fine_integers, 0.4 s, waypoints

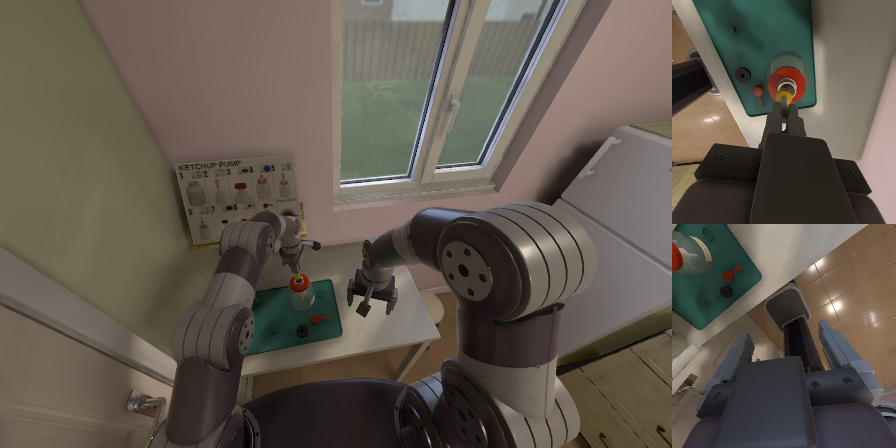R 319 -131 396, 0 1 -100, -33 -94 -1, 94. L 560 92 261, -1 0 -100, 95 -30 -1, 10. Base. Camera 26 -9 979, 73 -7 -68, -10 -99 0
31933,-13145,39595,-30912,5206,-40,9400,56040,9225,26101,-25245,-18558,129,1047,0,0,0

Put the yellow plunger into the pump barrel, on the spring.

31865,-13133,39613,-30976,4976,-58,9400,56477,9070,24831,-24675,-19319,109,41,27,18,0
